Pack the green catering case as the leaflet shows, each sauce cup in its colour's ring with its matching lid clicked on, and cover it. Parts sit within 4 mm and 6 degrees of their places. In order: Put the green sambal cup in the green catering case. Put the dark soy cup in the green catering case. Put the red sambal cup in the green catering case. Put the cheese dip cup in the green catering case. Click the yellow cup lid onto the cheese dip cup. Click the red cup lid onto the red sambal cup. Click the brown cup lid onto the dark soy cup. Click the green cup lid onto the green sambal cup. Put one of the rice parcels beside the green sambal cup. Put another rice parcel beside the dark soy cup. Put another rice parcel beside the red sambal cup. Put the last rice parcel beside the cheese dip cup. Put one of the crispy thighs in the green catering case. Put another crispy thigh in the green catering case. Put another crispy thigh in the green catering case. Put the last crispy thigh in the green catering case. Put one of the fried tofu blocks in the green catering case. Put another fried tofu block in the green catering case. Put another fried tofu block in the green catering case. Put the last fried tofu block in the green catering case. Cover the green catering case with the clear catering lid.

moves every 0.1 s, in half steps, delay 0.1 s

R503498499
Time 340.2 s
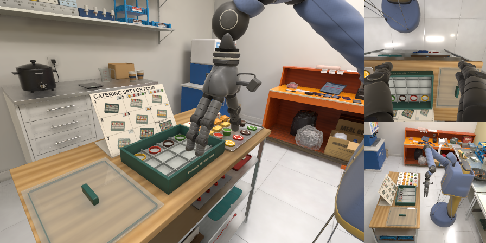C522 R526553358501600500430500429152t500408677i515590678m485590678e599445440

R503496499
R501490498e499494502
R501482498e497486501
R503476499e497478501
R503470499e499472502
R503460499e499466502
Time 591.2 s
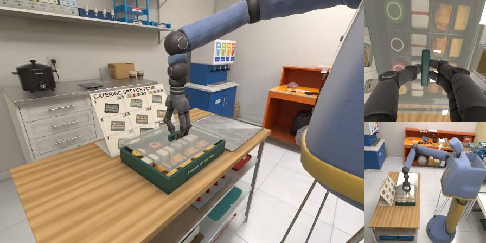C522 R497588430500600500576500435012t500482676i515516678m485517677e578457484

hold
R501496496
hold
hold
hold
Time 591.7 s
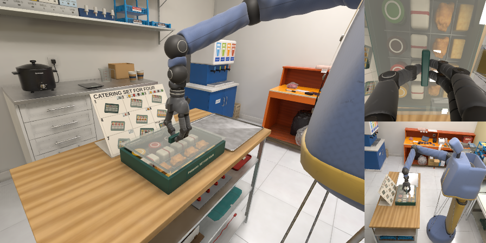C522 R497589430500600500576500435012t500482676i515516678m485517677e578457484

hold
hold
R499494496
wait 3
R495496496499502502500
R492500498501504503500
R494502498
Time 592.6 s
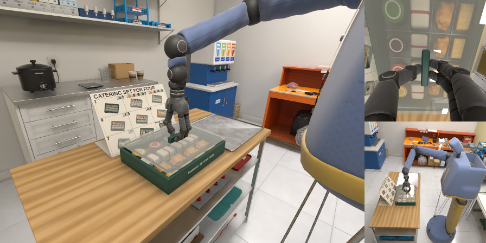C522 R496590430499600500575500434012t500482676i515516678m485517677e578458484

R499502497
R503502497
R508502496
R506502495
R501502496499500497500
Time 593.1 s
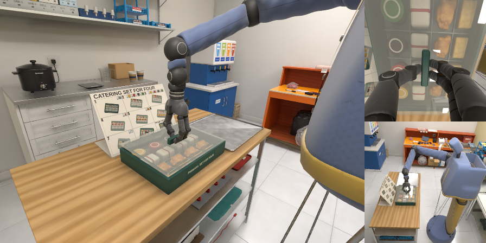C522 R496592430499600501575501434012t500482676i515516678m485517677e578459484

R499502497
R499502497501500496500
R499502497501500496500
R497502497
R497500497501500498500
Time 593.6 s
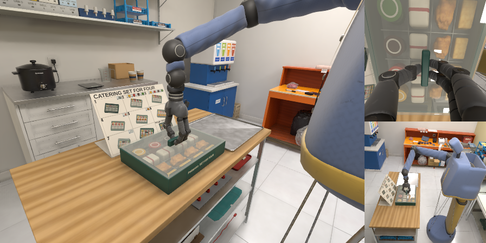C522 R496594430502600500575498434012t500482676i515516678m485517677e576460483

R499496497
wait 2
R501498498t500513495i500489496m500490496
Rt500499500i500499500m500499500
Rt500498500i500501500m500501500
Rt500497500i500503500m500503500
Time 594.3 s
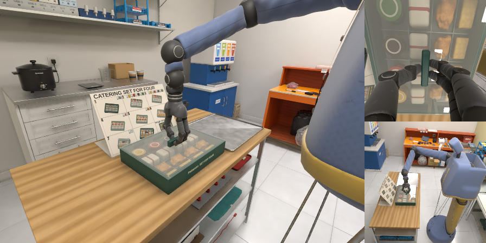C522 R496594430503600500575498434015t500480676i515517678m485518678e575460483

Rt500497500i500504500m500504500
Rt500492500i500509500m500508500
Ri500509500
Ri500506500
Rm500503500
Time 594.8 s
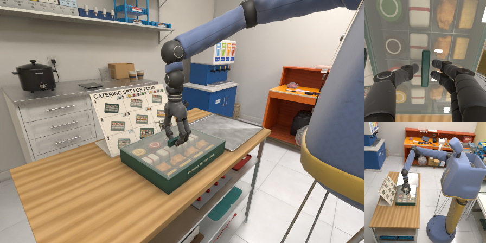C522 R496594430503600500575498434031t500472676i515526678m485525678e575461483

hold
R499486496
R499468496
R501446496
R503426497e515456507
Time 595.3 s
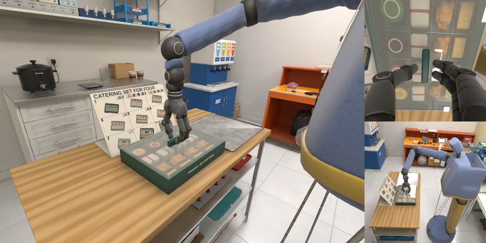C522 R496588430502600500575498434033t500471676i515527678m485527678e576457483

R510414488e519446508
R523410474e521448506
R535418467e520436504
R541436462e511426497
R536452465e513444500
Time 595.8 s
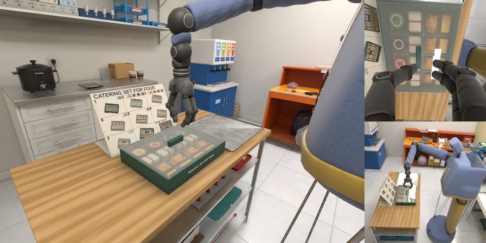C522 R503566424502600501575499434033t500471676i515527678m485528678e580439484

R528468471e512476502
R516480482e510492503
Re508496502
R501496496498500499500
hold
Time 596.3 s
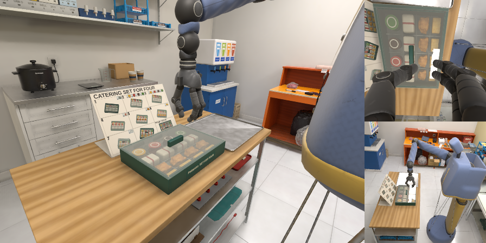C522 R507562420502600500575498434033t500471676i515527678m485528678e582435484

R501498496
hold
hold
hold
hold
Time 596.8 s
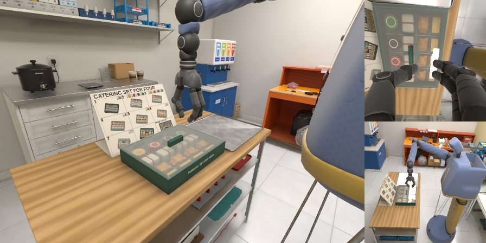C522 R507562420502600500575498434033t500471676i515527678m485528678e582435484

hold
hold
hold
hold
hold
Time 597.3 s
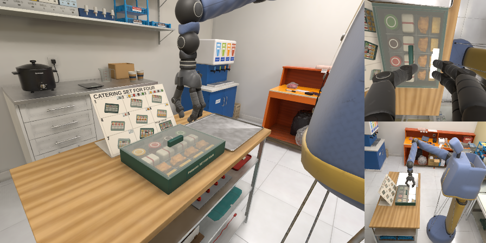C522 R507562420502600500575498434033t500471676i515527678m485528678e582435484

done
